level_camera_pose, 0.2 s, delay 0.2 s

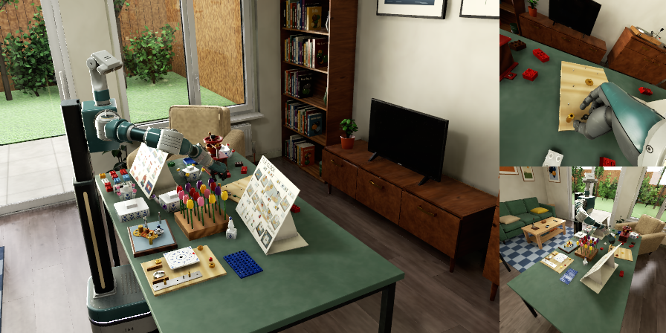R -197 948 2136, -6 96 27, 97 -1 25, 14, tips 15 26 124, 15 67 125, 6 43 75, -10 40 66, -22 39 59. Base. Camera 1787, -1 38 92, 100 4 0
R451737784494596527597499525014t500500500i500500500m500500500r500500500l500500500 B500500500

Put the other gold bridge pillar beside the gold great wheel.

R450744787494596527597499525014m500501500l501500500
